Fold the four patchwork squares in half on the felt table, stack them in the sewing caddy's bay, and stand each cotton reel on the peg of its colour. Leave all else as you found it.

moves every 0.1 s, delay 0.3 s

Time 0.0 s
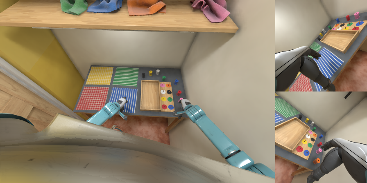C558 R574675322500600500527500596096t515488623i521606624m504606625e592603233 L475686328500600500473500404096t515512623i521394624m504394625e427610251

hold
B502504503
B506514510
B512527520
B518539529
B522548535
B523553539
B523554540
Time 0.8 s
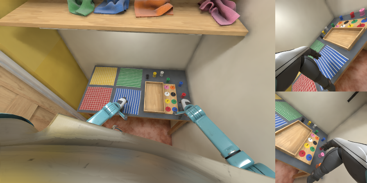C558 R573675322499600500527500596096t515488623i521606624m504606625e590604234 L475685328500600500473500404096t515512623i521394624m504394625e425610252

B522551537
B519544532
B515533525
B509520516
B503508506
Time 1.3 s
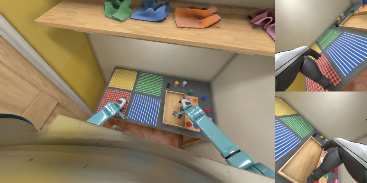C558 R574675321500600500527500596096t515488623i521606624m504606625e594603230 L476686328500600500473500404096t515512623i521394624m504394625e430610250

hold
hold
hold
hold
hold
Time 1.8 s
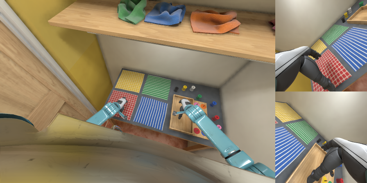C558 R574675322500600500527500596096t515488623i521606624m504606625e591603233 L475685328500600500473500404096t515512623i521394624m504394625e426610252

hold
hold
hold
hold
hold
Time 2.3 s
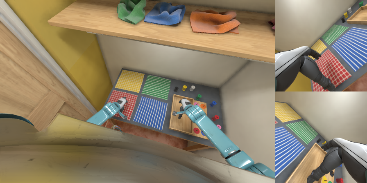C558 R574675322500600500527500596096t515488623i521606624m504606625e592603233 L475686328500600500473500404096t515512623i521394624m504394625e427610251

hold
hold
Re502504499 L500499500e498505499
R500499500e504507499 Le496508499
Re505509498 Le495509498
Re504509499 Le496509499
